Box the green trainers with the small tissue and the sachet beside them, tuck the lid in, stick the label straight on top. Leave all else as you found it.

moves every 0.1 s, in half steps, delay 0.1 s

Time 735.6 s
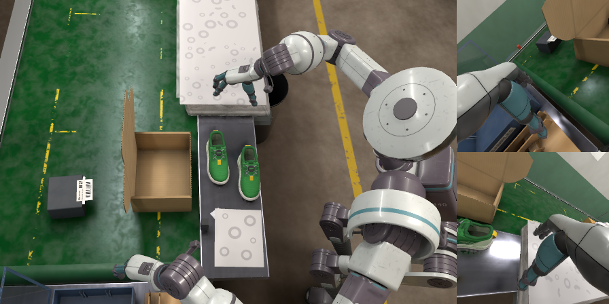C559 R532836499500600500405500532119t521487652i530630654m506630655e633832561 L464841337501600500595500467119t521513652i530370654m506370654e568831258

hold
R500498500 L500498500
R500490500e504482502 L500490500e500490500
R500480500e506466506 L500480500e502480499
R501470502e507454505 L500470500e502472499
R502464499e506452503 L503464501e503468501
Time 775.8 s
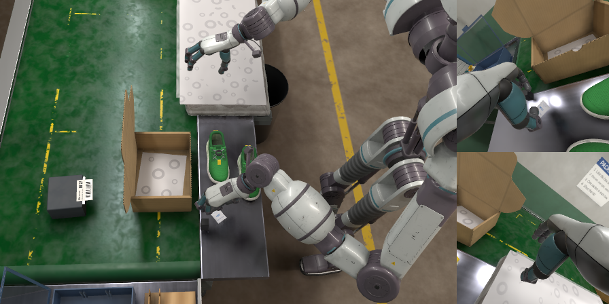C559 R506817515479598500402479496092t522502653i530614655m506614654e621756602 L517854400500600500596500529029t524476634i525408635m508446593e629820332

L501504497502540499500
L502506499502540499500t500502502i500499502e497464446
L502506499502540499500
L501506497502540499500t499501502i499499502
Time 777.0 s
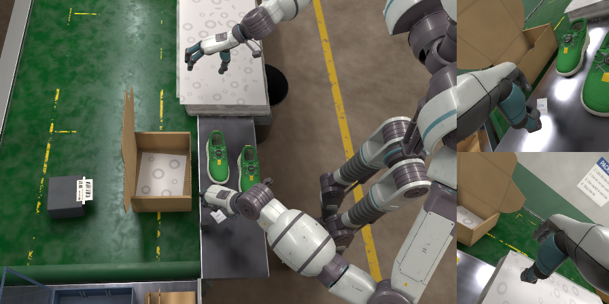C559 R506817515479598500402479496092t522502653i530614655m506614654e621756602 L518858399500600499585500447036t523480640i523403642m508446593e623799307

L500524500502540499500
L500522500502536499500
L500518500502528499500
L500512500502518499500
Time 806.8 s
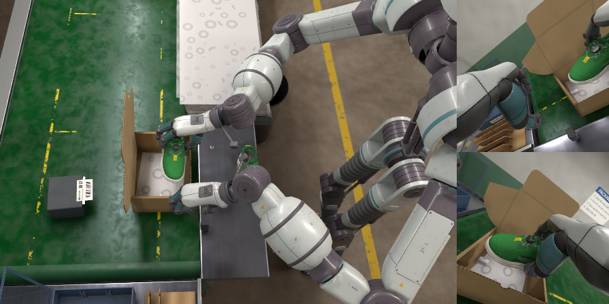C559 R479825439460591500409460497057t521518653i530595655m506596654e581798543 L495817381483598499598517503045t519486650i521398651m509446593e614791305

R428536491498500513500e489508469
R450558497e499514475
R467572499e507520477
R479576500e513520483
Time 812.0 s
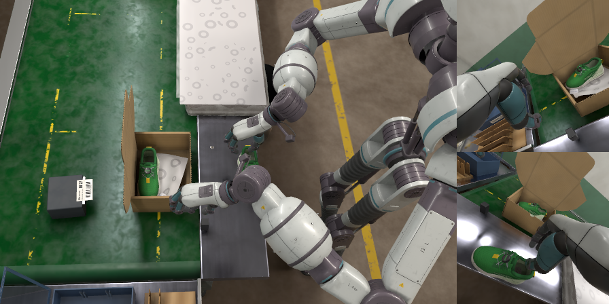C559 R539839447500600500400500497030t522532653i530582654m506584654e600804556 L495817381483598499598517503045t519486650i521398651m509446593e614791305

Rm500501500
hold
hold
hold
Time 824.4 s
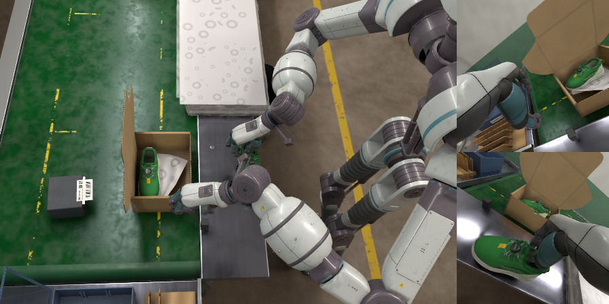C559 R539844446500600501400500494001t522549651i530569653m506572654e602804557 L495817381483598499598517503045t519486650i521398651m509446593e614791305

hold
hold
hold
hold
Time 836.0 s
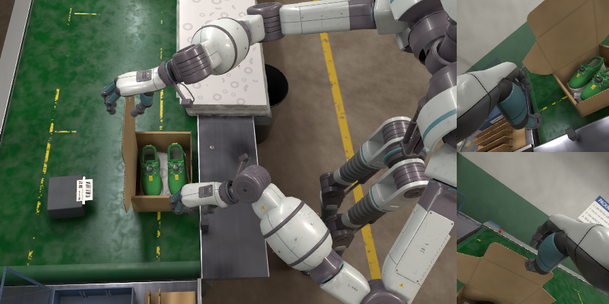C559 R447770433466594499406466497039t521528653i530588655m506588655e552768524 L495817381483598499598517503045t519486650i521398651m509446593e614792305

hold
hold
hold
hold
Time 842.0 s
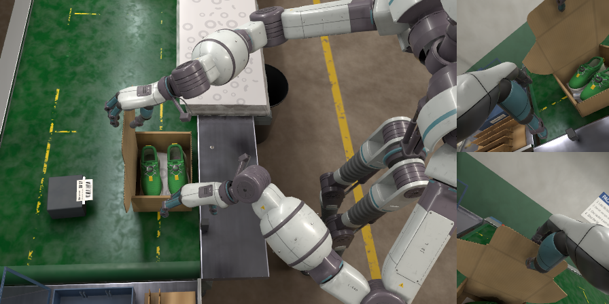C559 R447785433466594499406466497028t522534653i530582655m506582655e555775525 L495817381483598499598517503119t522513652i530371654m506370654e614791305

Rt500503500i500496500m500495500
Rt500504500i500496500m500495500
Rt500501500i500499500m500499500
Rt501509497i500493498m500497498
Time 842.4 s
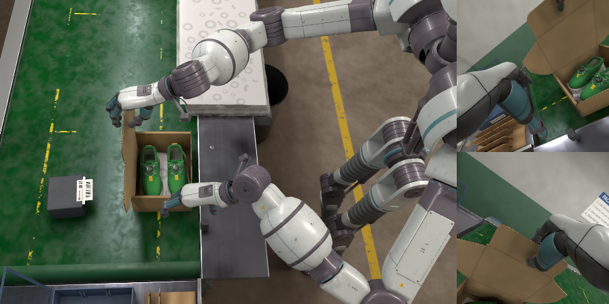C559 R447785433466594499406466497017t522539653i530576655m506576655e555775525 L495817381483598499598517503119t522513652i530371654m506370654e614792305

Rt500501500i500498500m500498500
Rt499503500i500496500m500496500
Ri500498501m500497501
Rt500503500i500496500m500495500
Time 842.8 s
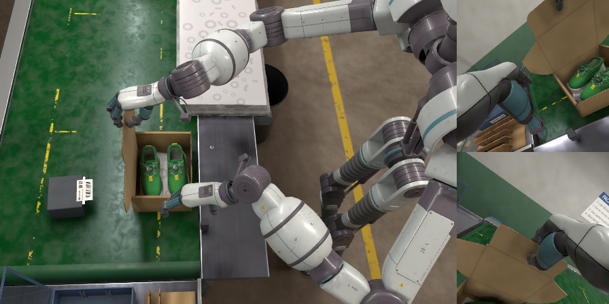C559 R447785433466594499406466497010t522542653i530572654m506574654e555775525 L495817381483598499598517503119t522513652i530371654m506370654e614792305

Rt500503500i500495500m500495500
Rt500503501i500495500m500495500
Rt500503501i500496500m500495500
Rt500504499i500497499m500499499
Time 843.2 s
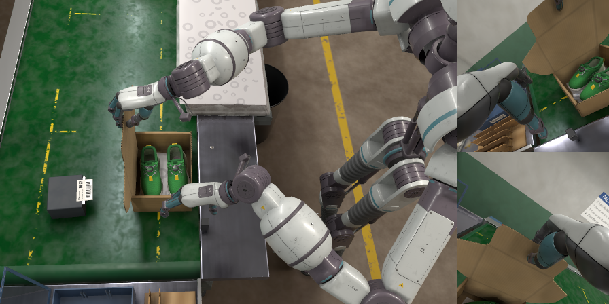C559 R447785433466594499406466497002t521545653i530567655m506568655e555775525 L495817381483598499598517503119t522513652i530371654m506370654e614792305

Rt502515494i500490495m500496497
Rt503525489i499484492m500493495
Rt503527489i499483492m500492496
R500498500499500503500t503526489i499482492m501491496
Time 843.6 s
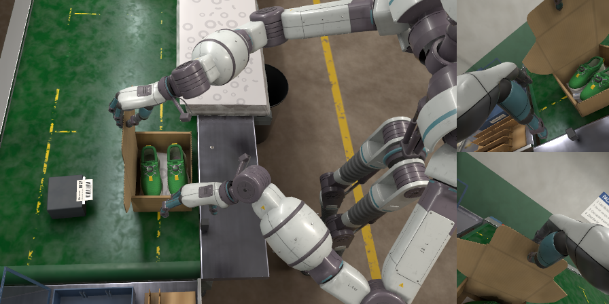C559 R447785433466594499406466497000t522547652i530565654m506566654e555775525 L495817381483599499598517503119t522513652i530371654m506370654e614792305

R503500501500500507500
R510502501500500521500
R519504501500500532500
R523508500499500538500
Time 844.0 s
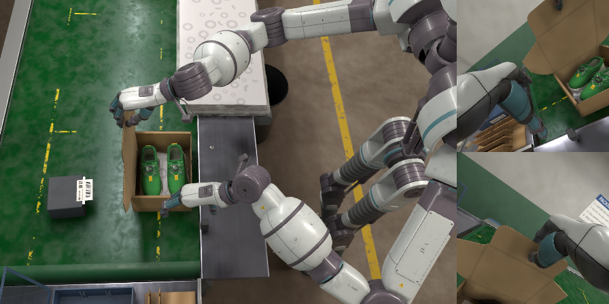C559 R447785433460592499408460497000t521548652i529565654m506566654e557777527 L494817381483598499598517503119t522513652i530371654m506370654e614791305

R523510500498500540500e540544525
R522512501498500540500e542546524
R521516500499500542500e543548519
R521518500499500542500
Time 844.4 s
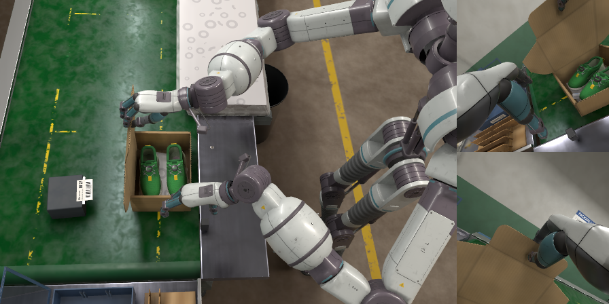C559 R451786434437578499422437498000t521548652i529566654m507566654e565785532 L495817381483598499598517503119t522513652i530371654m506370654e614791305

R521522500499500542500
R519526501499500542500
R516530500499500542500e542544501
R514534501499500542500e537538497
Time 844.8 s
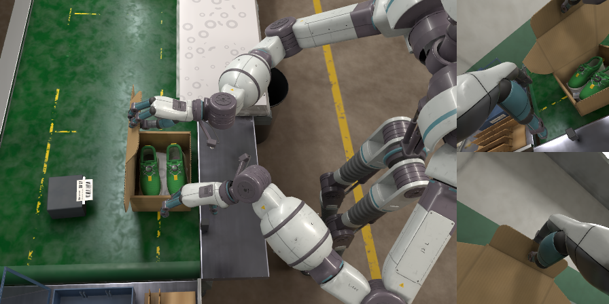C559 R455788434416554498446416499000t521548652i529566654m507567654e576797534 L495817381483598499598517503119t522513652i530371654m506370654e614791305

R514538501499500542500e533534493
R512544500500500539500e525530488
R507548500500500539500e515524482
R503550501501500537500
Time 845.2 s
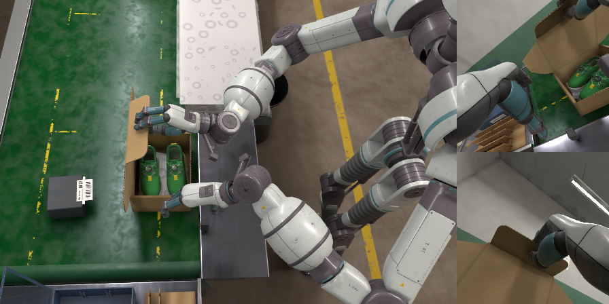C559 R458792434405531498469405499000t521549652i529566654m507567654e580802533 L495817381483598499598517503119t522513652i530371654m506370654e614791305

R500548500499500531500t502518493i500486494m500493497
R500542500499500519500t501506498i500495498m500498499
R503536501t500500499i500501500m500501500
R505532501t500500499
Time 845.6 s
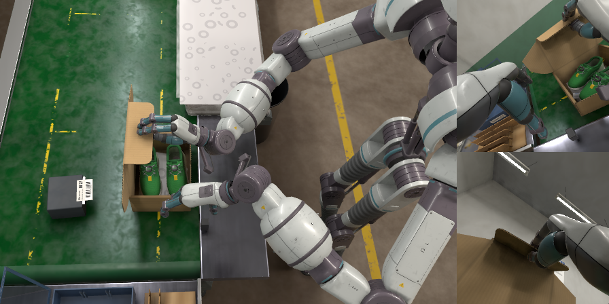C559 R459799434400509498491400500000t521548652i528566654m506567654e581805529 L495817381483598499598517503119t522513652i530371654m506370654e614792305

R507530500500500496500t500501500
R506532499499500494500t500501500i500498499m500498499
R504534500500500493500t500499500i500499499m500499499
R503538501501500490500t500495500i500503499m500503498
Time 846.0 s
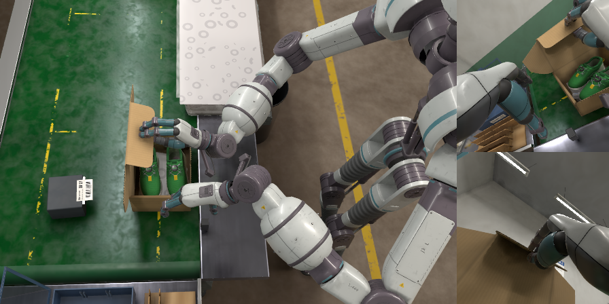C559 R461805434401510498490401500008t521545653i529573656m506575656e583807528 L495817381483598499598517503119t522513652i530371654m506370654e614791305

R503540501500500488500t500498500i501498498m500497497
R500540500500500488500t500495500i501500497m500497496
R500536500500500488500t501496500m500493496
R503518501498500489500t500493500i501504498m500502497
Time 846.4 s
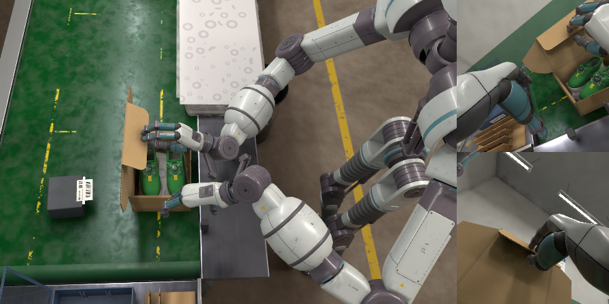C559 R462811434401515498485401499015t521541653i529576655m506577655e585808528 L495818381483599499598517503119t522513652i530371654m506370654e614792305

R512504500500500488500t500496500i501504500m500501498
R528474500501500486500t500495501i500507502m500506501e513498527
R542446501500500484500t500496500m500506502e516494539 Lt500499500i500501500m500501500
R550426503500500479500t500493500i500507501m500508502e515492542 L501500497t500497501i500502501
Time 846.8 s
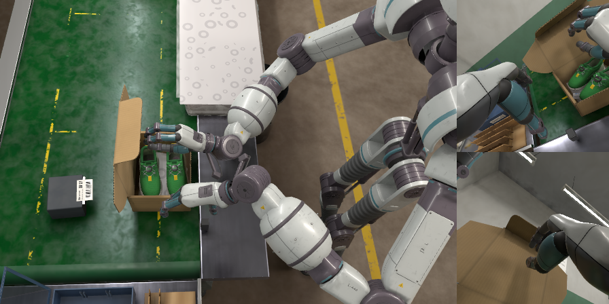C559 R465812434403523498477403499025t521534653i530581654m506579652e587809530 L494817381483598499598517503119t522513652i530371654m506370654e614792305

R554418501500500477500t500498500i500501500m500502501e513492539 L500500496t500496501i500501500m500502500
R557410502501500474500t500496500i500503500m500504501e507488535 L498498492i500503501m500504500
R555408507501498474500m500502500e498480536 L496494489t500492502i500505502m500502501
R546422527502494471500t500495500i500505500m500506500e496466553 L495494484t500498500i500503500m500501500
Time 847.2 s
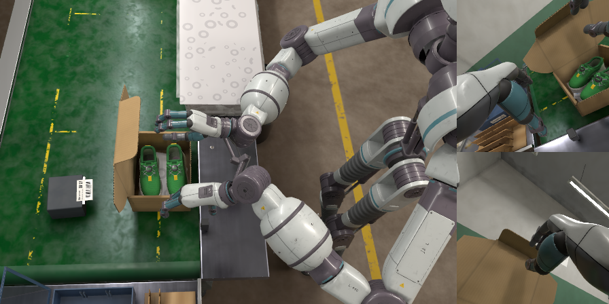C559 R476796434408539498461408499036t521529653i530585655m506585654e590807539 L494817380483598499598517503117t522510653i530373654m506372654e614791305

R535438549503488473500t500492500i500508500m500508500e497450578 L495492484t500496500i500505500m500504500
R521456576503482473500t500492500i500508500m500508500e506428610 L494490485t500498500i500506499m500507500
R509474594503476470500t501495500i500506500e516410630 L494492485t499495500i500503498m500510500
R496482600502474471500e522400629 L493490483t499493500m500511500
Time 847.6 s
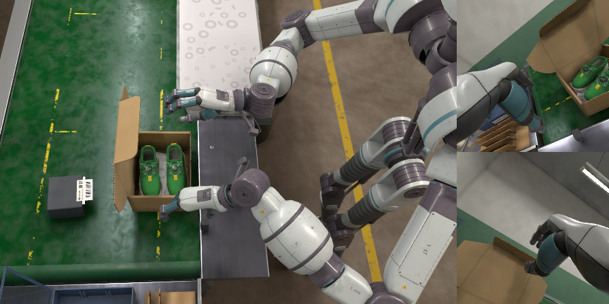C559 R484783443418556492444417493052t521522653i530593655m506594655e589797554 L493815377483599499598517503105t522505654i530382657m506377655e614789303

R488490590497476471500t500501500e523398614 L494490482t500490500i500503499m500511500
R476500579490482471500t500501500e518410587 L495490480t500490500i500507500m500511500
R465506567485486470500i500499500m500499500e511422563 L492488479t500491500i500510500m500511500
R453518555479490468500 L493494481t500491500i500511500m500511500
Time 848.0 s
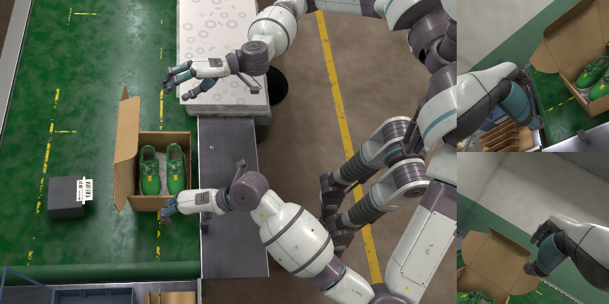C559 R483781461433571479431430484055t521520653i530596655m506596654e593778577 L492813373483598499598517503086t521495654i530387655m506391655e614787301

R445522548476494467500t500501500i500498500 L492492482502500499500t500491500i500511500m500505500
R440526544476496467500t500504500i500498500 L486490485506500499500t500492500i500511500m500505500
R441526541475498468500t500501500i500499500m500499500 L477490488511500498500t500492500i500510500m500505500
R441528541475498468500 L467492491516502495500t500492500i500505500m500505500
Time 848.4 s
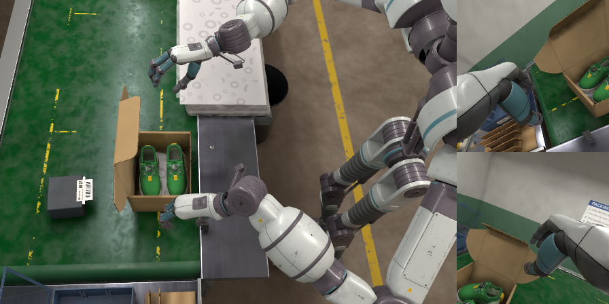C559 R473786470452580464417445489053t521522653i530594655m506595654e593767583 L490811370483599501599517503063t521484654i530401655m506400655e614785299

R441528541475498468500i500499500m500499500 L458490495520502495500t500498500i500504500m500505500
R441528541476496470500 L446490499527502496500t500497500m500504500
R443530540477496469500t500501500m500499500 L438492501534502494500t500495499i500505499m500503499
R445528541477498469500t500504500i500498500e464448493 L436494501535502493500t501487498i500509499m500504499
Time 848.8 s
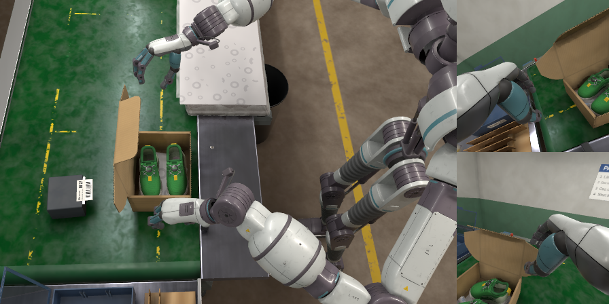C559 R462792478471581449407464496051t521522653i530593655m506594654e588759584 L482809369487598515599513504051t521478654i530408655m506407655e610785301

R444526539478500471500t500501500i500499500e466468485 L435494503535502493500t500499500i500499500m500501500
R444526539477500472500t500502500i500498500m500499500e469508472 L435494503538502494500
R444532539476498470500t499500500i500499500e470538457 L431496505538502494500
R446532538476496470500t499500500m500499500e466542450 L429496505538502494500m500499500
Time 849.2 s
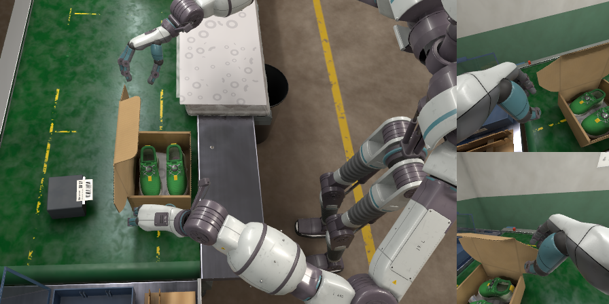C559 R451797485488576436401484499048t521524653i530592655m506593654e581754580 L469807371493591540600506505044t521473653i530410655m506409654e602786307

R447528536477498472500t500499500i500501500 L427492506538502494500
R461524525483498480500t501500500 L431498505539502491500
R479512512491500489500 L432498507540502493500
R493500504 L443494505532500495500
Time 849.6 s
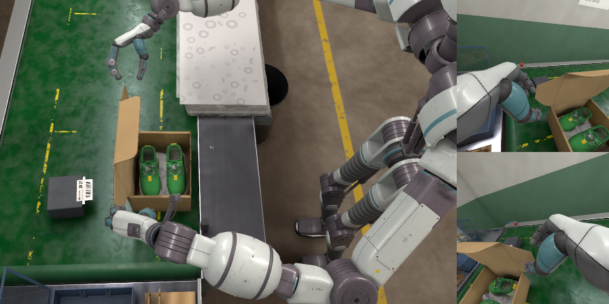C559 R442803492504565424400503497048t521524653i530592655m506592654e574761570 L454806373499577563600498504047t521475654i530408655m506408654e591787317

R499500503 L459498505523500496500
R501500502500500500500 L478498501512500497500
L491502501
hold
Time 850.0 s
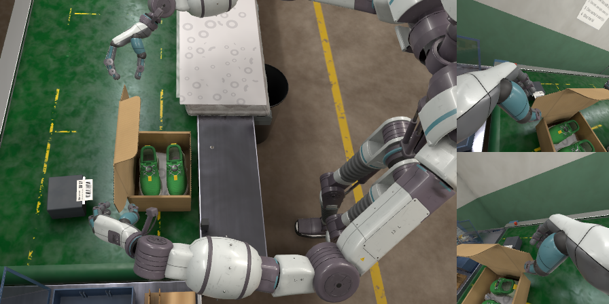C559 R441803492505564424400505497048t522524653i530592655m506592654e573761569 L445804375502564577600494502047t521475654i530408655m506408654e582786326

hold
hold
hold
R501500502
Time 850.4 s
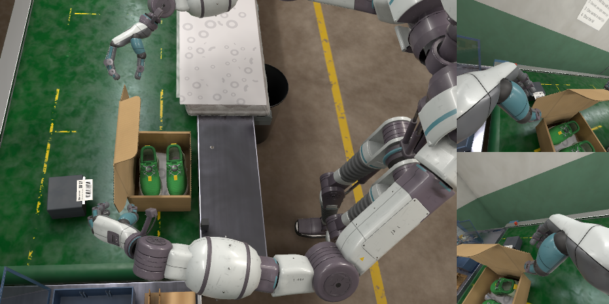C559 R441803492505564424400505497048t522524653i530592655m506592654e573762569 L445804375502564576600495502047t521475654i530408655m506408654e582786326

L500498500
R501500502
hold
hold
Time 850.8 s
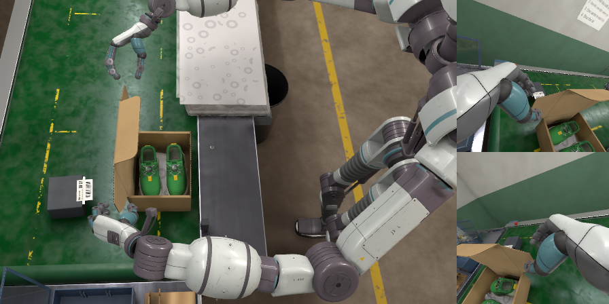C559 R441803493505564424400505497048t522524653i530592655m506592654e573762569 L445804375502564576600495502047t521475654i530408655m506408654e582786326

hold
hold
hold
hold
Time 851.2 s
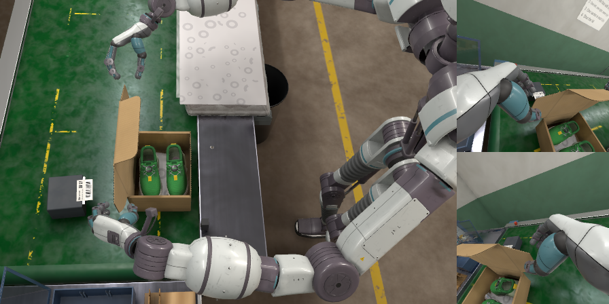C559 R441803493505564424400505497048t522524653i530592655m506592654e573762569 L445804375502564576600495502047t521475654i530408655m506408654e582786326

hold
hold
hold
hold
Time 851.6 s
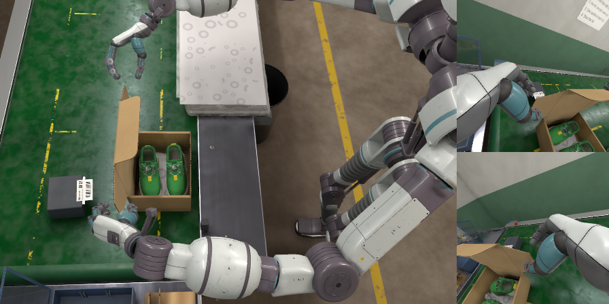C559 R441803493505564424400505497048t522524653i530592655m506592654e573762569 L445804375502564576600495502047t521475654i530408655m506408654e582786326

R498508492501500497500 L496508509
R495518480 L494518522501500497500
R491532466501500495500 L489530537501500495500
R492540458500500493500t500501500i500498500m500499500 L485536546500500493500t500499500i500501500m500501500
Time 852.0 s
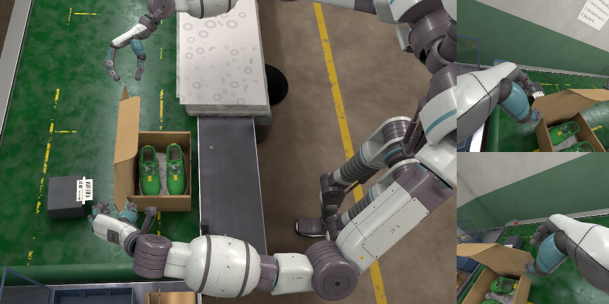C559 R441805491506564424400506497048t522524653i530592655m506592654e572762567 L444806377502564577600494502047t521475654i530408655m506408654e582786327

R491540457500502493500t500503500 L485538546500500493500
R492536463500502496500t500508499i500494499m500498500 L488534539499500494500t500497500i500502500
R495520475501500497500t500502500i500497500m500498500 L494520525t500495500i500505500m500504500
R498508489t500503500i500496500m500496500 L499506510i500505500m500505500
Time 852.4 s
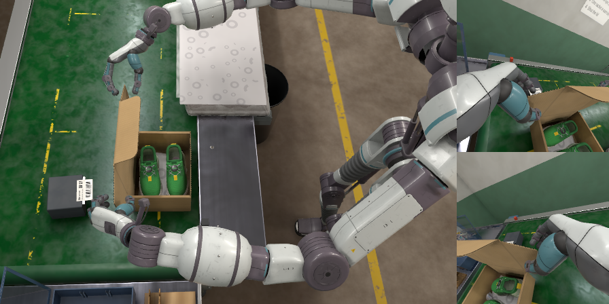C559 R439813482509564424401511498043t522527653i530590654m506591654e569765561 L441813385506564577599489502045t521474654i530409655m506409654e578787334

Rm500496500 L501500502i500504500m500505500
Rt500504500i500497500m500499500 Lt500493499i500504500m500501500
Rt501515497i500490498m500496499 Lt500499500i500501500m500501500
Rt500501500i500498500m500498500 Lt500497500i500503500m500504500
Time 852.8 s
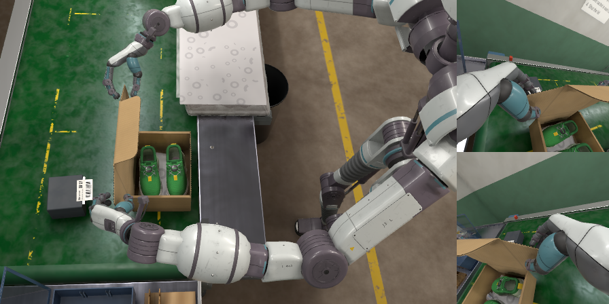C559 R439814481509564424401511497036t522530653i530586654m506587654e568765560 L441814387506564577599489502035t521469653i530415655m506414654e578787335

Rt499501501i500497501m500496501 Lt500497500i500504500
Rt499498502i500500501m500497501 Lm500505500
Rm500495500 Lt500496499i500503499m500501500
Rt500505499i500495499m500497499 Lt501488497i500507498m500504499
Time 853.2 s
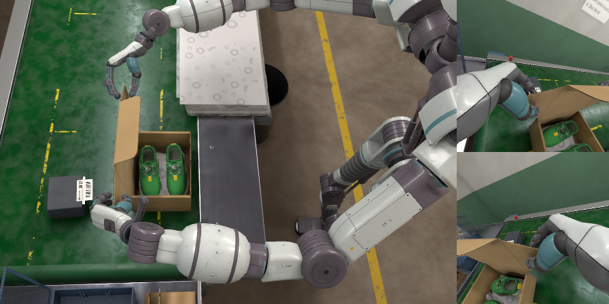C559 R439814481509564424401511497027t521534653i530581655m506584655e568765560 L441814387506564577599489502026t522465653i530419655m506418654e578787335

Rt500501500i500499500m500498500 Lt500500499i500501500m499500500
Rt500504500i500497500m500497500 Lt500495499i500503499m500502499
Rt500504500i500497500m500496500 Lt499505502i500497501m500500501
Ri500496500m500495500 Lt500501502i500501501m500504501
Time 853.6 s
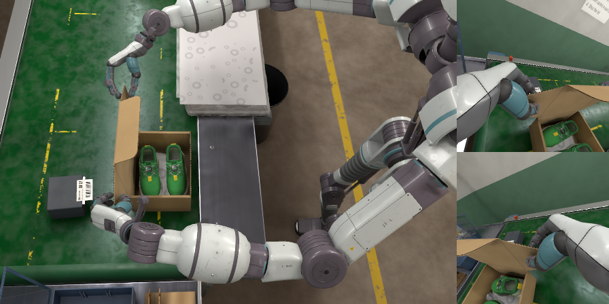C559 R439814481509564424401511497021t521537653i530578654m506580654e568765560 L441814387506564577599489502019t522460652i530423654m505420654e578787335

Rt500503499i500498500m500499500 Lt500500501
Rt501511497i500494498m500497499 Lt500497500i500504500m500505500
Rt500499500i501500500m499500500 Lt501491498i500505499m500503499
Rt500505499i500496499m500497499 Lt501482494i500511496m500506497
